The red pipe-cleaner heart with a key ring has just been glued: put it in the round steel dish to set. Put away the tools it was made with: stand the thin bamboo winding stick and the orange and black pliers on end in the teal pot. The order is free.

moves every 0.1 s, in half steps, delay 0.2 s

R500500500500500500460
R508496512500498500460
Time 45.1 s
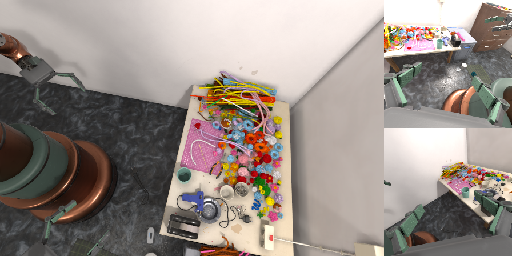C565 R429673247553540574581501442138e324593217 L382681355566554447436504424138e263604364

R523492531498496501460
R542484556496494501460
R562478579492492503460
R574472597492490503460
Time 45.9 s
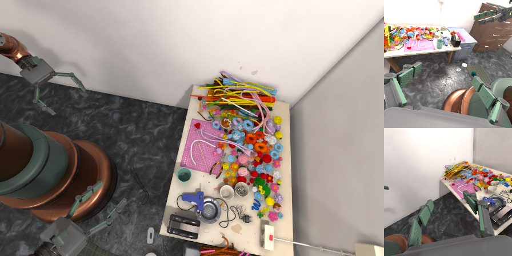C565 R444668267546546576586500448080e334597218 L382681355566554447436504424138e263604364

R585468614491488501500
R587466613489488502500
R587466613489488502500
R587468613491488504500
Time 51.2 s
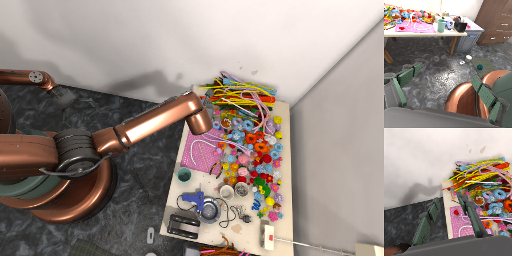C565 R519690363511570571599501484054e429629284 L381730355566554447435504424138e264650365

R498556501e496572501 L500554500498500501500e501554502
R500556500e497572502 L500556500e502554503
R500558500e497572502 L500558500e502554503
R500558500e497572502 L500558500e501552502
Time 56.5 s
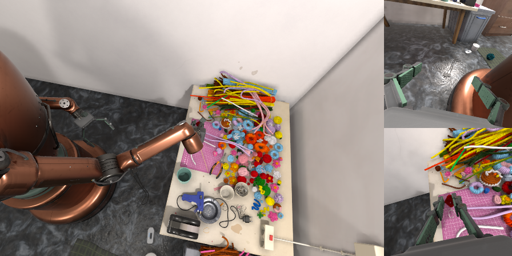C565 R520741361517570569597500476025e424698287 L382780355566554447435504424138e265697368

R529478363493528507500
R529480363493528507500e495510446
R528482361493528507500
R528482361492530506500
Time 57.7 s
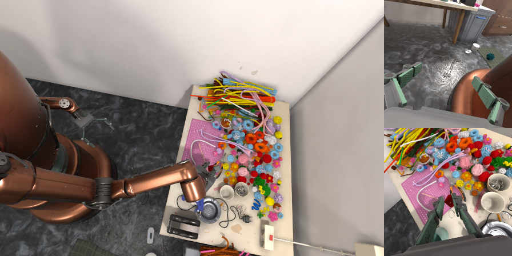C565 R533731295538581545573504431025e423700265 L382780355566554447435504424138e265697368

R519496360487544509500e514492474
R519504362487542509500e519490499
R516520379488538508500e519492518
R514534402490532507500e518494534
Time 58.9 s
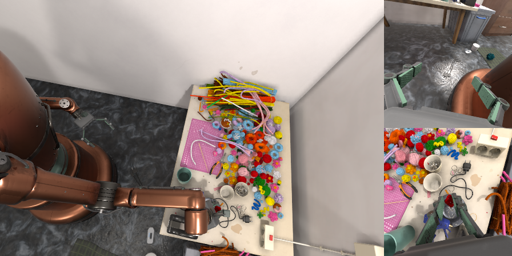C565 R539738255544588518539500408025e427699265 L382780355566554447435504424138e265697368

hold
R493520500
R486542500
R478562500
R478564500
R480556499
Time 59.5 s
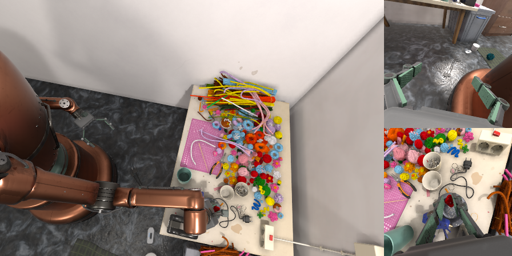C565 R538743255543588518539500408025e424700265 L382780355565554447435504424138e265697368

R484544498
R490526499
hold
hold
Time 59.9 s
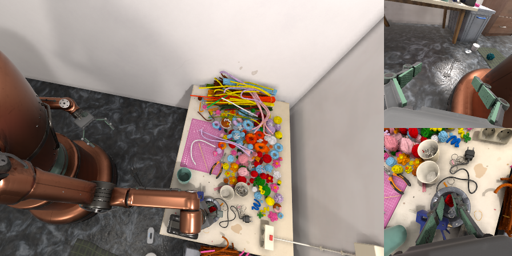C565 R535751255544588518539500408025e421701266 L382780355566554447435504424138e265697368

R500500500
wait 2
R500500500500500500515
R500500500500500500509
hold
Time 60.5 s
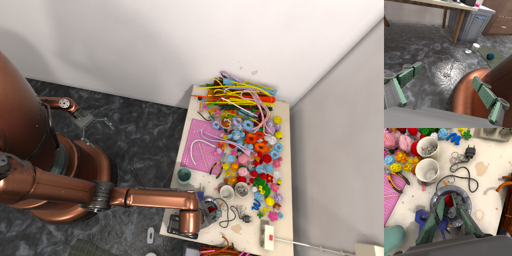C565 R535752255544588518539500408025e421701266 L382780355566554447435504424138e265697368

hold
hold
hold
R499486498
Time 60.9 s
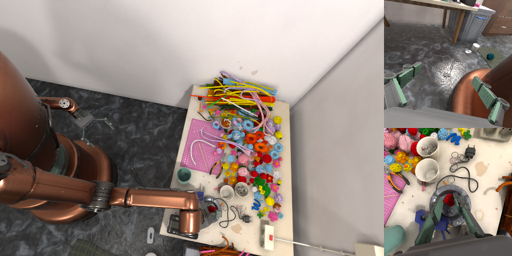C565 R535752255544588518539500408035e421701266 L382780355566554447435504424138e265697368

R496464498
R495434503502498499500
R494408516503492498500e505498497
R501406540506484494500e508496497
R509426571509472489500
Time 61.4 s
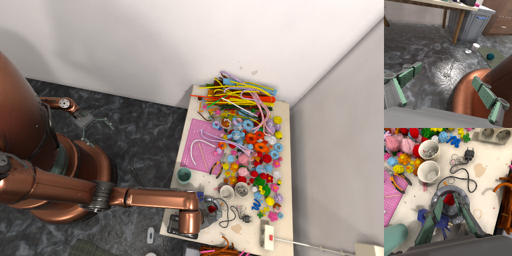C565 R534746255544588519539500408035e421701266 L382780355566554447435504424138e265697368

R517458594514464486500
R523482610515458483500
R524494611517456482500
R524498611517456482500
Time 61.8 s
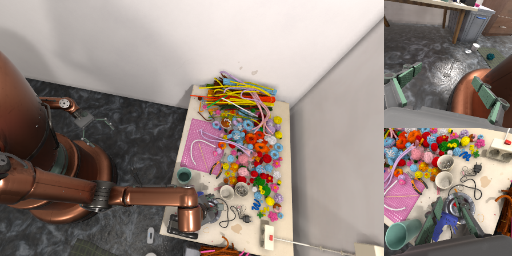C565 R536734267545584530553502415035e422701267 L382780355566554447435504424138e265697368

R521500606517456482538
R519502605518456481500
R516506595517460482500
R512516583515464483500
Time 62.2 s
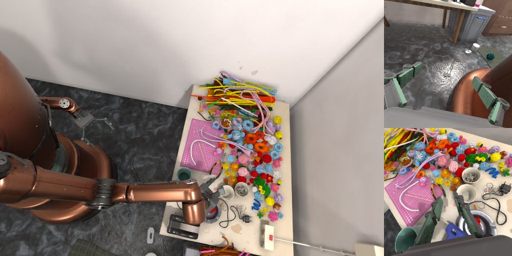C565 R540734285544576548572502431036e425700268 L382780355566554447435504424138e265697368

R508524562511472488500
R504532538507482493500
R502528521504490495500
hold
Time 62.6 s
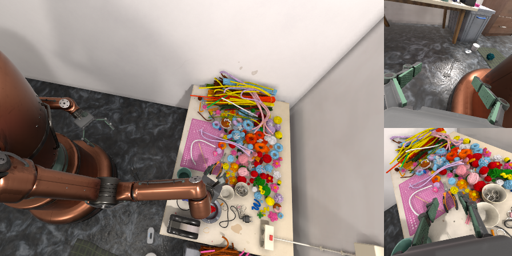C565 R542737298539568562585500447068e428698269 L382780355566554447435504424138e265697368

hold
R499502498
hold
hold
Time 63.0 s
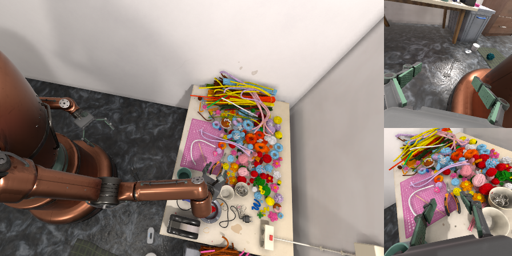C565 R542740300538567564586500449073e428698269 L382780355566554447435504424138e265697368

R500500500
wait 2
R506520508
R511542517
R513564520500498500500
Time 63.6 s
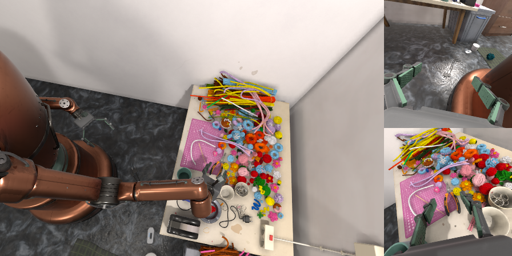C565 R542741300538567564586500449073e428698269 L382780355566554447435504424138e265697368

R511568517
R506558508
R502544503
R500526500
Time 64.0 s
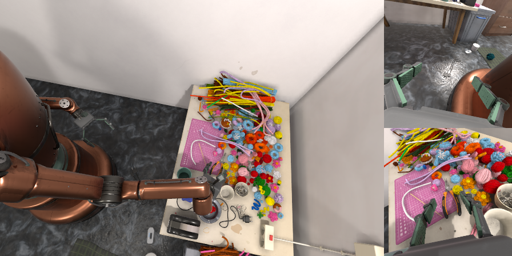C565 R544751303537567565587500450073e431696270 L382780355566554447435504424138e265697368

hold
hold
R500500500500500500460
R500500500500500500460
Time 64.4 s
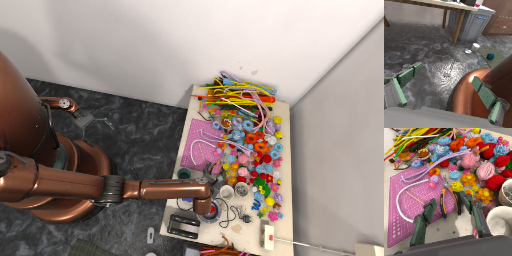C565 R544754303538567564587500450073e431696270 L382780355566554447435504424138e265697368

R500500500500500500460
R500498500500500500460
R500498500500500500460
R500498500500500500490
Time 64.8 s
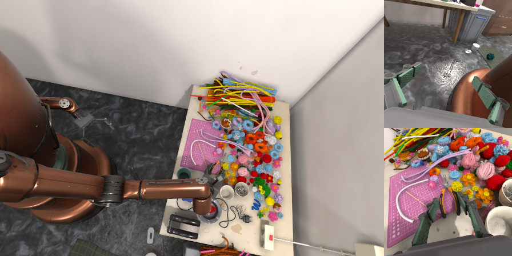C565 R544755303538567564587500450051e431696270 L382780355566554447435504424138e265697368

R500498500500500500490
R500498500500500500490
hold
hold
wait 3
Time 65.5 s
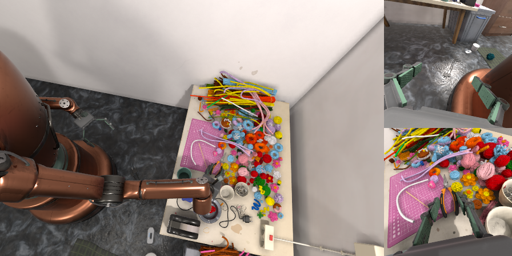C565 R544754303537567564587500450051e431696270 L382780355566554447435504424138e265697368

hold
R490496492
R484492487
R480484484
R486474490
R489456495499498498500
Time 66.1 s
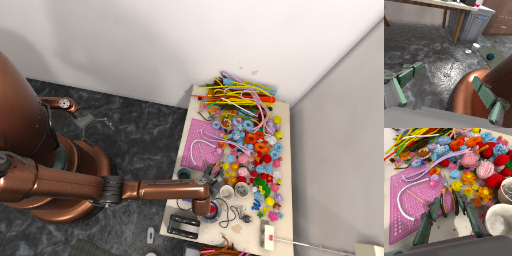C565 R542754301538567564586500450051e429697269 L382780355566554447435504424138e265697368

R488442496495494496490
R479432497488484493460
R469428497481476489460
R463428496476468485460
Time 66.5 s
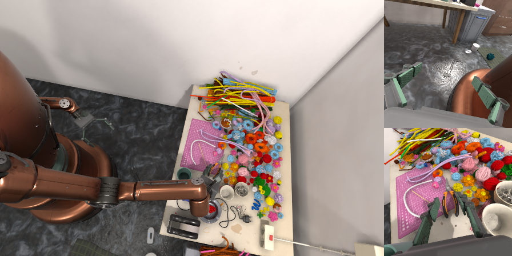C565 R540745300537568563588497452052e426699268 L382780355566554447435504424138e265697368

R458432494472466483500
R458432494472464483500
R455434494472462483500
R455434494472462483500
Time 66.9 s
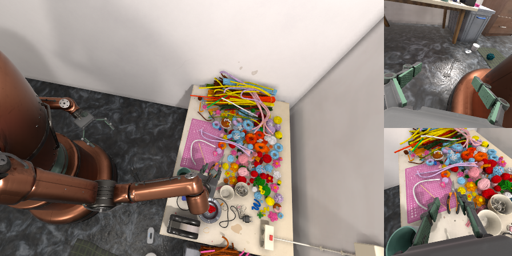C565 R534734299533574559594482470051e424700264 L382780355566554447435504424138e265697368

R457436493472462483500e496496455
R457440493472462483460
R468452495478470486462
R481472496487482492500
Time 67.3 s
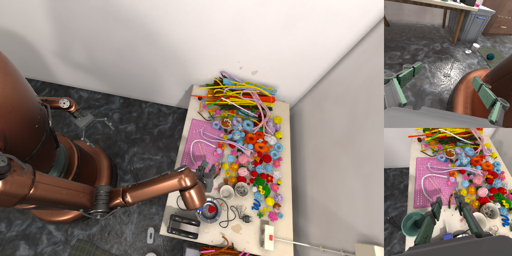C565 R526723298530580552595469493029e423700258 L382780355566554447435504424138e265697368

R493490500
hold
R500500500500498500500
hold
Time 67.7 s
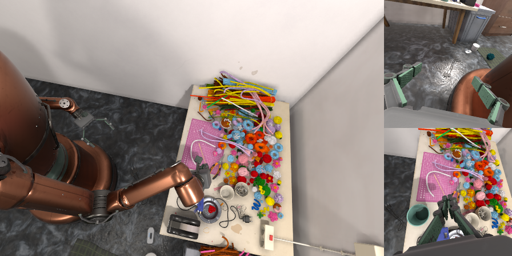C565 R524720298529582550594466503000e423699255 L382780355566554447435504424138e265697368

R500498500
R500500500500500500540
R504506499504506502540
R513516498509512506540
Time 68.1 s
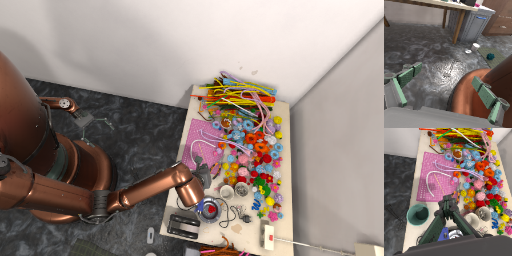C565 R524720298528582550594466503000e423699255 L382780355566554447435504424138e265697368

R523528499516520509540
R531536499521526513540
R535540498524530515540
R537542497527534516538
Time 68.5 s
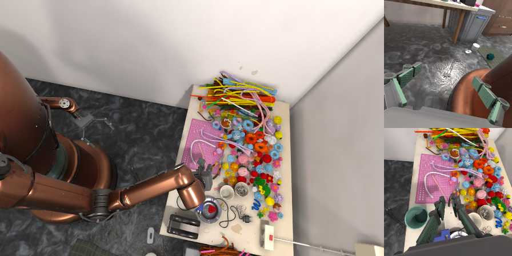C565 R527724298529580553595470493028e423699258 L382780355566554447435504424138e265697368

R537542497528536517500
R537538497528536517500
R533534499527536516500
R529530500526534517500
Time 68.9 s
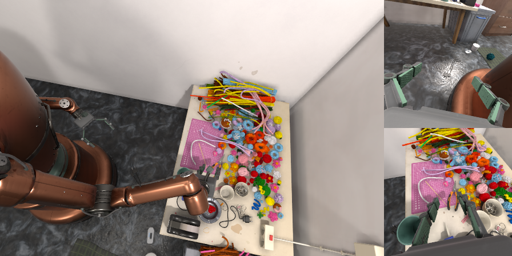C565 R533730297532574559594482470064e424699262 L382780355566554447435504424138e265697368

R524530501524532515500
R520532501521528513500
R513536501516520509500
R507534503508512504500
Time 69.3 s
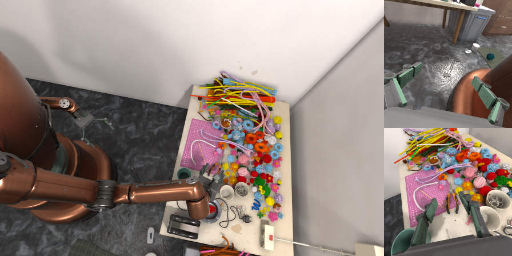C565 R538736297537568563588496452066e425699267 L382780355566554447435504424138e265697368

R503524501
R500514500
hold
hold
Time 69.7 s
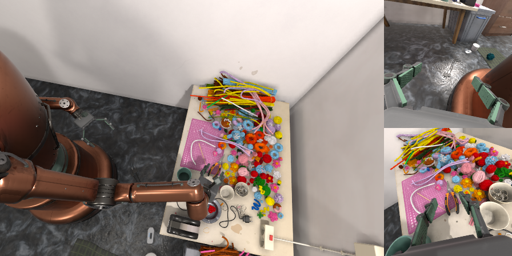C565 R539740298539566564585500448066e424700268 L382780355566554447435504424138e265697368

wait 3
R507522510500502500500
R511544519500504500500
R514564524500506500500
R511568519
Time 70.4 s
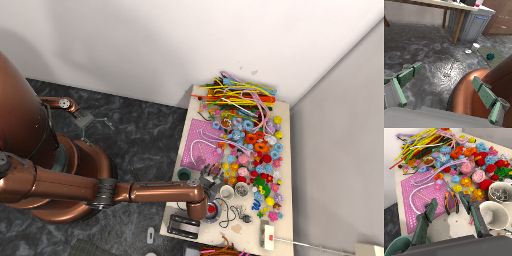C565 R539742298539566563585500447066e425699269 L382780355566554447435504424138e265697368

R507558510
R503546505
R501526502
hold
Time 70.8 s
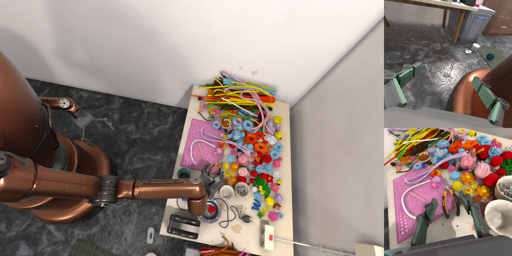C565 R541753301541566563584500446066e426699271 L382780355565554447435504424138e265697368

hold
R498502501500502500460
R498502501500502500460
R500502500500500500460
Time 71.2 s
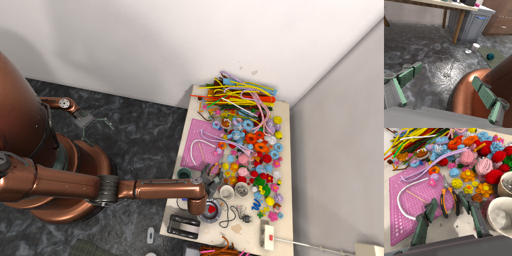C565 R541755301541566563584500445066e426699271 L382780355566554447435504424138e265697368

R500502500500500500490
R501502497500500500490
R500502500500500500490
R500502500500500500490
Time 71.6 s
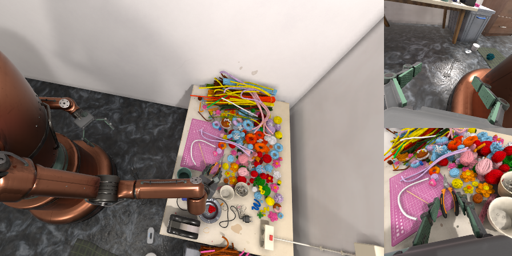C565 R541755301541566563584500445051e426699271 L382780355566554447435504424138e265697368

hold
hold
hold
hold
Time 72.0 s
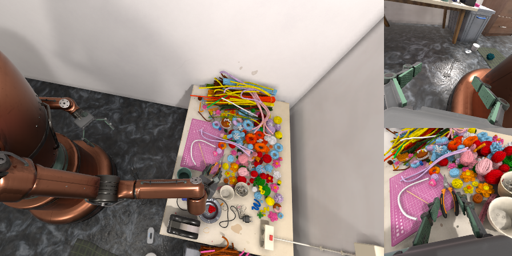C565 R541755301541566563584500445050e426699271 L382780355566554447435504424138e265697368

hold
R499478498497500499500
R496452498496496498500
R485422496489488495500
R474408493483478489500
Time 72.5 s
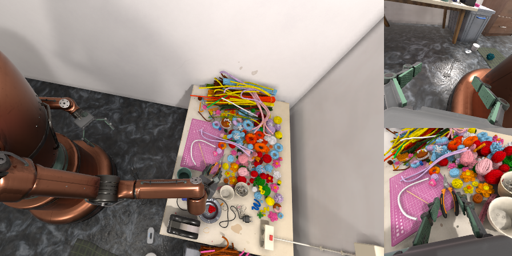C565 R541754301541567562584500445050e425699271 L382780355565554447435504424138e265697368

R463412491477470487500
R457420490472464483500
R455424489472462483500
R453428491471462481500
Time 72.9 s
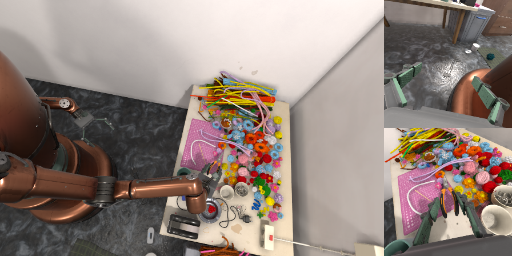C565 R537740300538570560589490455050e422701268 L382780355566554447435504424138e265697368

R453428488472462483500
R455430489472462483500
R456432488472460483500
R456436491469460482500
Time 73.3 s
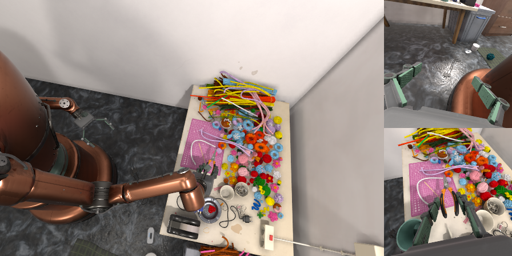C565 R529728299534576555594474478050e420701262 L382780355566554447435504424138e265697368

R459442489469462482500
R461446492469462482500
R466454492472462483500
R467458493472462483500
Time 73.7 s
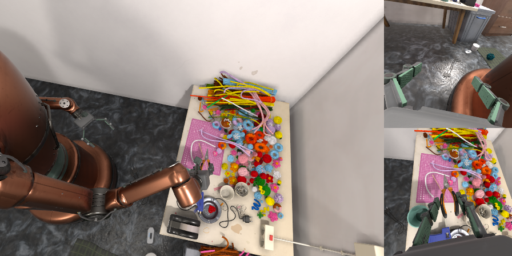C565 R522718297531582548593463503050e421700255 L382780355566554447435504424138e265697368

R469464494472462483500
R472468494469462482500
R474472493469462482500e511482452
R477474494469462482500
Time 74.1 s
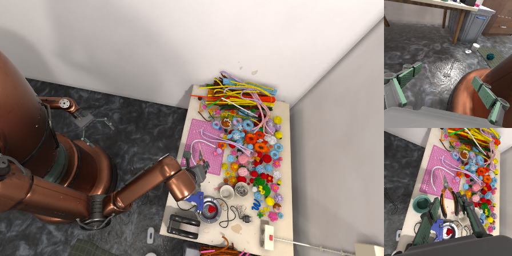C565 R517711296531586540585456529050e422698248 L382780355566554447435504424138e265697368

R476478497472462483500
R476482497472462483500
R479484497472464483500
R479486497471464481500
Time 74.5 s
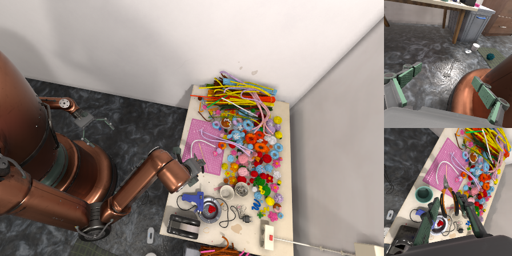C565 R513707295532589531571455554050e424695241 L382780355566554447435504424138e265697368

R482488498471464481500
R482490498471462481500
R484492498472462483500
R483494497470464484500
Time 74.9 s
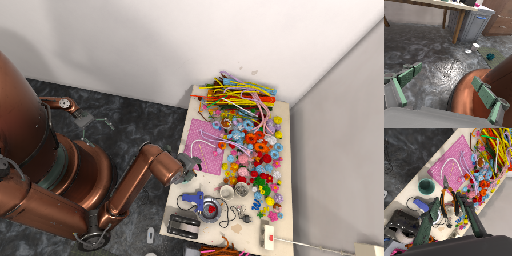C565 R509705295536590523553460574050e424692235 L382780355566554447435504424138e265697368

R484496498470464484500
R484498498471464481500
R486498500471462481500
R487500499471462481500
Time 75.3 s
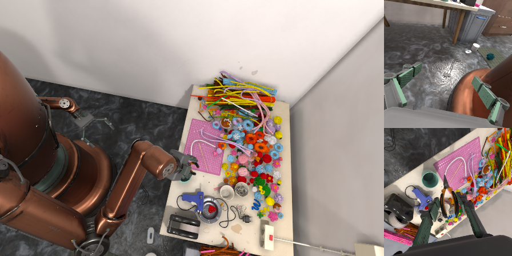C565 R507704294541590515533470590050e426689228 L382780355566554447435504424138e265697368

R486502500472462483500
R488502501472464483500
R487502499473466484500
R488502501476470485500
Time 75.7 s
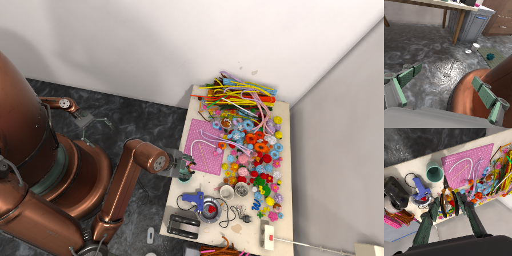C565 R505704294548587510510483598050e426685222 L382780355566554447435504424138e265697368

R492502498481476489500
R494500499486482490500e506480479
R497500499
hold
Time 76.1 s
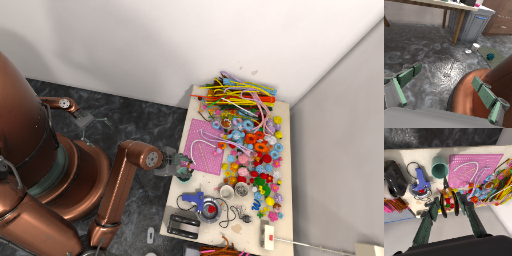C565 R503705294554584507493497600050e427681218 L382780355566554447435504424138e265697368

hold
hold
hold
hold
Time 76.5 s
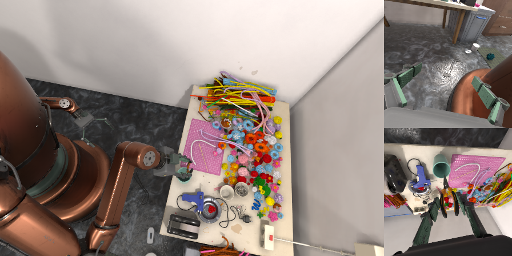C565 R503705294555583507489499599050e427680217 L382780355566554447435504424138e265697368

hold
R495520496
R492546491
R486580490
R486598493499500498500
R483600497
R486586497
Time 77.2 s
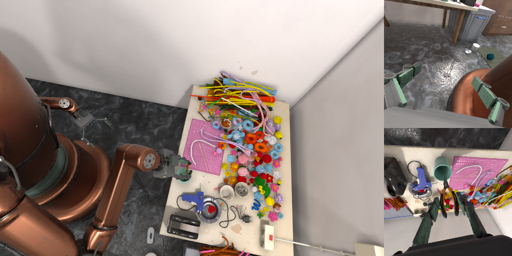C565 R502713293555583506490499599050e421683215 L382780355565554447435504424138e265697368

R489566498e473510496
R492548498e483504497
R494528499e491502497
hold
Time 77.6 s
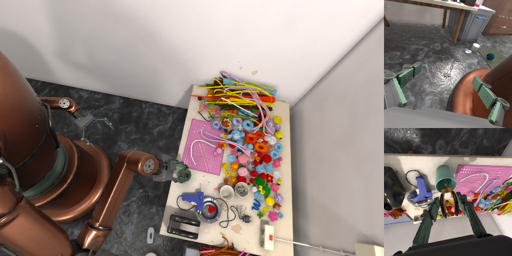C565 R500727293555583506490500599050e416686215 L382780355566554447435504424138e265697368

hold
hold
hold
R500500500500500500519
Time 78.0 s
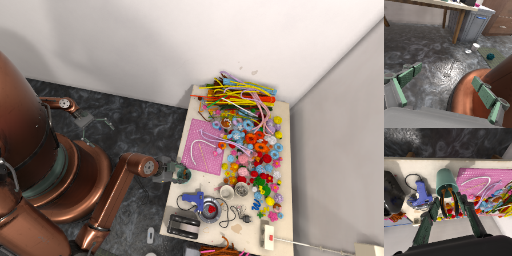C565 R499730293555583506489500599050e415686215 L382780355566554447435504424138e265697368

hold
hold
hold
hold
